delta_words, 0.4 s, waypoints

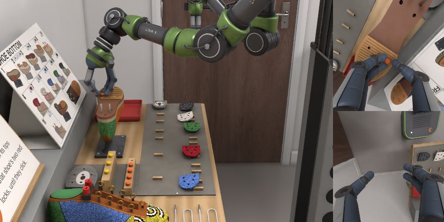R 112 466 1798, 0 100 0, -3 0 -100, 65, tips 0 -41 146, 12 40 146, -12 40 146. L -224 539 1356, -2 100 -1, -87 -2 -49, 9, tips 0 15 145, 12 -12 147, -12 -9 147. Base. Camera 710, -1 41 91, 100 1 0

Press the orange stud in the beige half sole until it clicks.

R left 1 close 1t500500500i500500500m500500500 L left 1 down 2 near 1 tipaway 0 close 8t500497499i500504499m500503498 B500500500
